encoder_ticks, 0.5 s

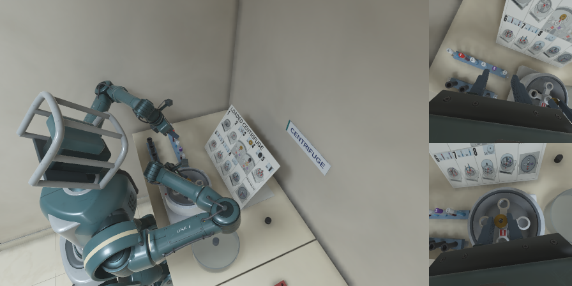R joints 99 16 -93 132 -118 98 113, 362 -11 174, 59 4 -80, 4 -100 -1, 28. L joints 98 58 -74 133 -100 95 73, 409 201 251, 49 0 -87, 0 -100 1, 48. Torso joints 351. Base. Camera 130 -538 1050, 38 55 -75, 84 -53 3
3170,2233,989,3555,705,3162,3332,28,3164,2709,1204,3564,912,3135,2883,48,351,0,0,2048

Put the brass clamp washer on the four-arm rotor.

3155,2231,967,3556,677,3156,3341,0,3164,2709,1204,3564,912,3134,2883,48,351,0,0,2048
